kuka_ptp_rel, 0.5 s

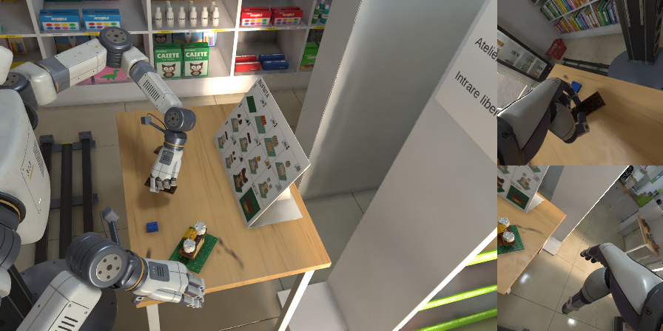R joints 119 93 -89 137 -95 84 -136, 390 -345 266, 0 0 -100, 100 0 0, 96, tips 15 -12 123, 21 106 124, 4 106 125, -13 107 122, -28 104 102. L joints 91 44 -105 106 123 -61 -74, 421 103 64, 0 0 -100, 53 85 0, 8, tips 18 -31 107, 18 -62 108, 7 -45 62, -10 -42 57, -22 -42 51. Torso joints 560. Base. Camera 364 -708 1035, 26 64 -72, 96 -25 12

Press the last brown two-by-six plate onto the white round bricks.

R: PTP_REL {A1 -0.03, A2 0.15, A3 -0.04, A4 0.06, A5 -0.04, A6 -0.08, A7 -0.07}
L: PTP_REL {A1 11.35, A2 -10.29, A3 -10.74, A4 4.54, A5 -18.53, A6 26.15, A7 53.77}
L: GRIP(0.0)
L: SET_thumb({thumb_x 0.0, thumb_y -1.9, thumb_z 0.2})
L: SET_index({index_x 0.0, index_y 2.2, index_z -0.6})
